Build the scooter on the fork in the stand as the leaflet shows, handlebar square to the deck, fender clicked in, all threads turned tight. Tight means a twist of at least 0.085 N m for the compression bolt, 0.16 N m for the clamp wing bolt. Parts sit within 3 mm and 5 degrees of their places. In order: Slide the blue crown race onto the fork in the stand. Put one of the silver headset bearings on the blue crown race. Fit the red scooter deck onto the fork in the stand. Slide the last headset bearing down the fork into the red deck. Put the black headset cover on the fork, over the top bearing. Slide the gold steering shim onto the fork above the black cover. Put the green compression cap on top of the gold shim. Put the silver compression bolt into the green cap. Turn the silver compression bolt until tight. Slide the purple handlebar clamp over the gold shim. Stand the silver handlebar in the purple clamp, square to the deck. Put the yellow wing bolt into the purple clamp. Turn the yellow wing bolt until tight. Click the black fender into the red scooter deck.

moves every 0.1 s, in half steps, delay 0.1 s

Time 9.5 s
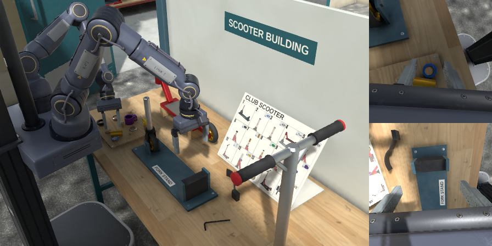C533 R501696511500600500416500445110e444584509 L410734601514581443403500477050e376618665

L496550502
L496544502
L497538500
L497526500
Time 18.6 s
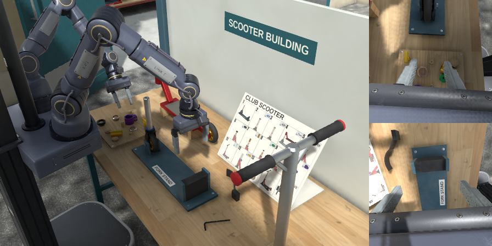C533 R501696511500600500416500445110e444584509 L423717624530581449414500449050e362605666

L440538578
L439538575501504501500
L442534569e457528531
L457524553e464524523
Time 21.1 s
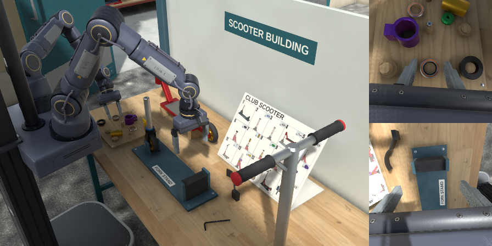C533 R501696511500600500416500445110e444584509 L404747648528581448412500453050e350631683

L499498499500500500500
hold
L499498499500500500495
hold
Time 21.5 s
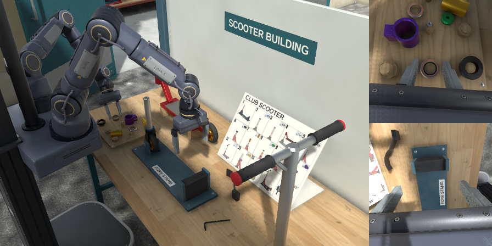C533 R501696511500600500416500445110e444584509 L404747648528581448412500453040e350631683

L497500500500500500495
L497500500
L497500500500500500495
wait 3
L499488499
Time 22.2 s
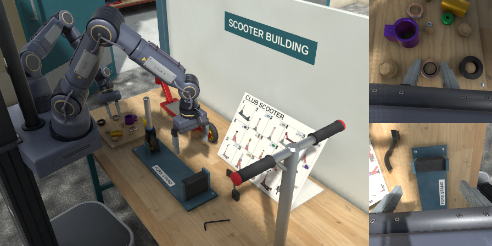C533 R501696511500600500416500445110e444584509 L404747648528581448412500453037e350631683

L500474497
L510452487
L521436473500498500500
L534430453
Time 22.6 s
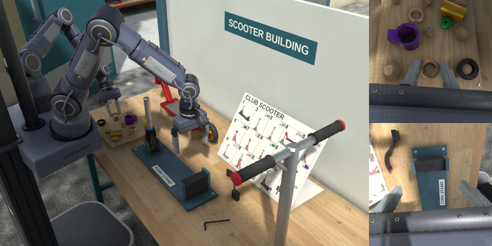C533 R501696511500600500416500445110e444584509 L405742647528581448412500453037e350626681

L542428438500498500500
L548428432500496500500
L549426431
L548426432
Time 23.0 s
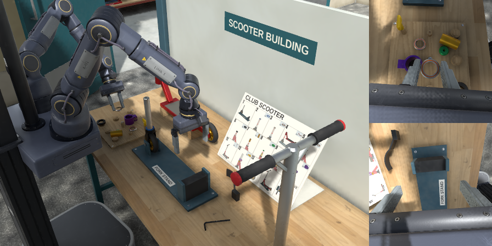C533 R501696511500600500416500445110e444584509 L414727636529581449413500451037e356613674

L547424434499498499500
L547424437500496500500
L547422437
L547422437500498500500
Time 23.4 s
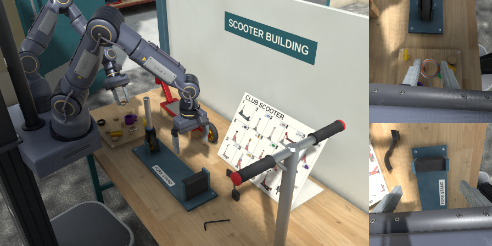C533 R501696511500600500416500445110e444584509 L424711621530581450414500449037e361601662

L547422437499498499500
L544424437499498499500
L544422437499498499500
L547420437500498500500
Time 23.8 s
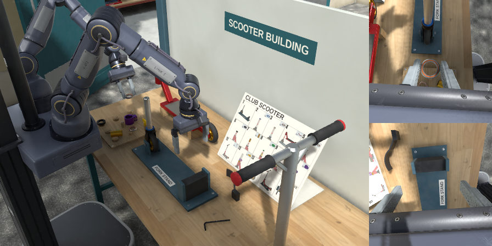C533 R501696511500600500416500445110e444584509 L435695608530581450415500448037e364590649

L545424438500498500500e509472447
L547436434500496500500e516482452
L549454431
L553480427
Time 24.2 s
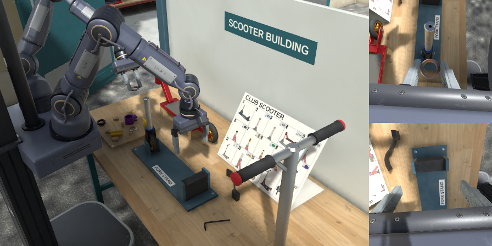C533 R501696511500600500416500445110e444584509 L445679594531581451416500446037e366583637

L552500428499498499500
L540508444
L525506463
L510502484
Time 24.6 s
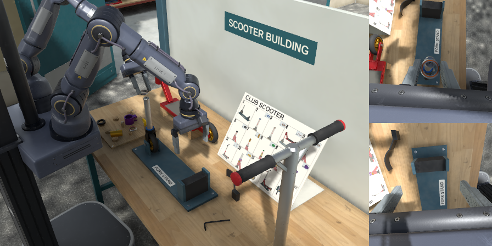C533 R502696511500600500416500445110e444584509 L456677579532581451416499445037e376585627

hold
L497498500
hold
hold
hold
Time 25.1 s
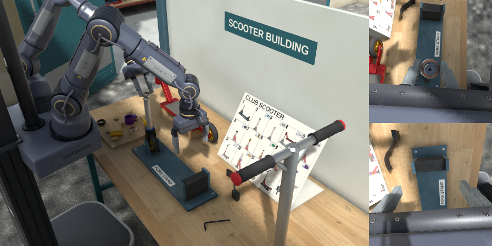C533 R501696511500600500416500445110e444584509 L458678577532581451416500445037e377586626

hold
L496502502
L494506500
L496510499
L497522500
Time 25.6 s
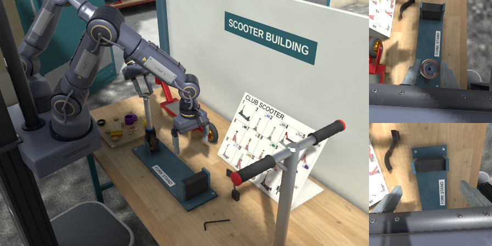C533 R501696511500600500416500445110e444584509 L458679577532581451416500445037e377586626

L497540500
L496560502
L496576502501498499500
L497586500
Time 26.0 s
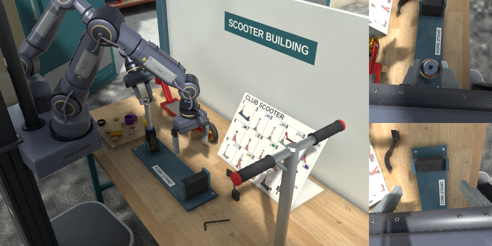C533 R501696511500600500416500445110e444584509 L458689577532581451416500445037e382590627

L497592500
L497588500
L497580500500500500500
L497562500
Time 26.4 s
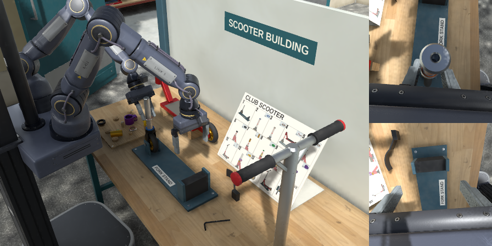C533 R501696511500600500416500445110e444584509 L457709577532581451417500445037e391602631

L497544500
L497526500
L497512500500500500514
hold
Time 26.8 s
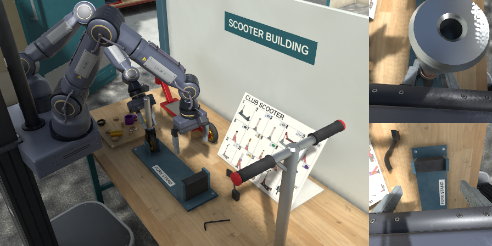C533 R501696511500600500416500445110e443584509 L458717577532581451417500445037e396610633

hold
hold
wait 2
R499498516 L492492509
R502500535 L485484522
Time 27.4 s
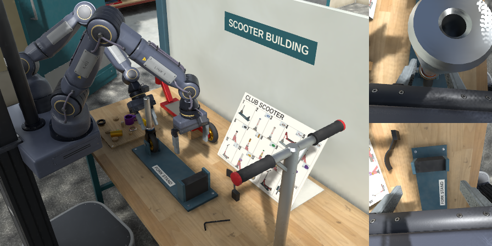C533 R501696511500600500416500445110e444584509 L458718577532581451417500445051e396610633

R506504566 L475472540
R508506588 L472462553
R511506604 L478456570
R512506606 L489456581e452476545
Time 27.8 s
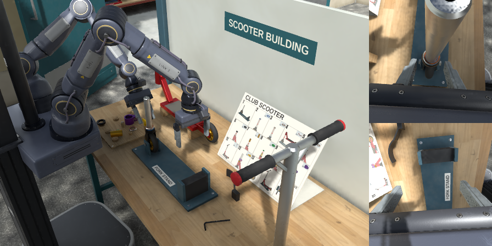C533 R503697523500600500416500445110e446585513 L454712584532581451417500445051e390605638

R512506609 L499454591
R514506610 L506454595
R512506611 L508454596
R511506607 L508456593
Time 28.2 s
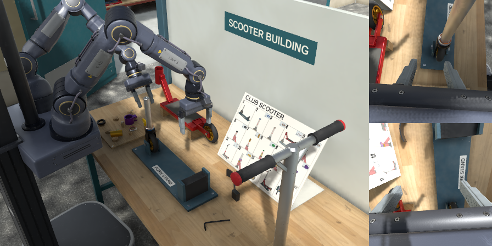C533 R507699547500600499416499445110e453589522 L453703603533581451417500445051e380600647

R510508609 L508452596
R507510609 L508454596
R500520608 L508454596
R491528602 L508456593500500500515
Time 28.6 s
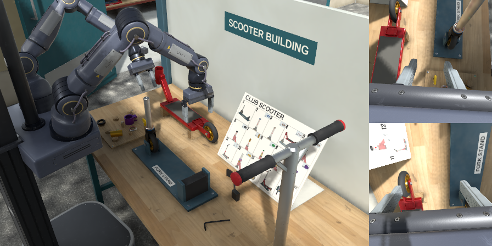C533 R509701570500600499416499445110e459594534 L456693624532581451417500445051e373599652

R482536599 L509460597
R478540598 L509468597501500501500
R475542598 L508482599506500503500
R474544597501498499500 L508494602507500504500
